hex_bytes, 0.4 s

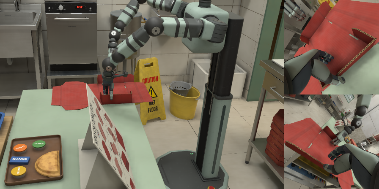R -131 723 1816, -2 99 -14, -1 -14 -99, 23, tips 12 22 104, 18 57 105, 4 58 105, -10 58 102. L -130 786 1558, 8 94 -32, 23 -34 -91, 64, tips 13 0 104, 19 -75 107, 3 -77 105, -10 -76 102. Base. Camera 1674, 2 44 90, 100 -5 0

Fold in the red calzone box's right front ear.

B785EF7C75E77FE82F9808057D78048008278057FF8208048008108018027FB7FC8008008002C5800800800800800800800800800800800800800800800
